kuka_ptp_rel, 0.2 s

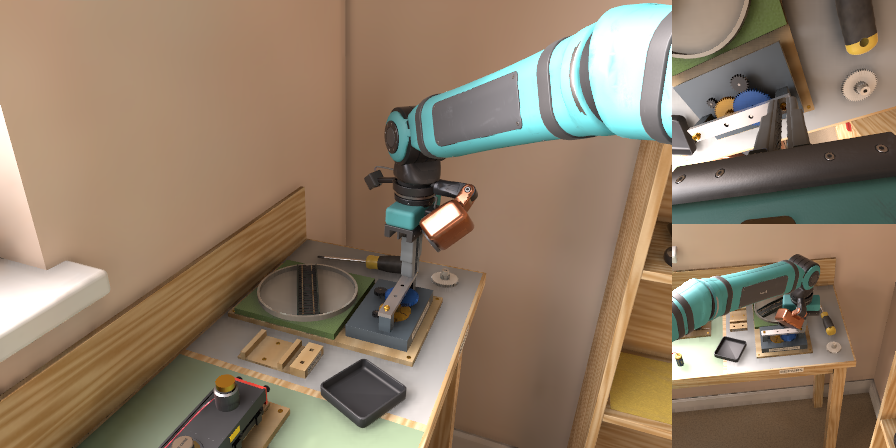R joints 50 11 100 0 69 140, 504 -525 73, 0 0 -100, -18 -98 0, 8. Camera 338 214 494, 34 -84 -42, -93 -37 -1

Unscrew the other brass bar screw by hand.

PTP_REL {A1 0.05, A2 0.07, A3 -0.09, A4 0.15, A5 0.19, A6 -23.89}
GRIP(0.0)
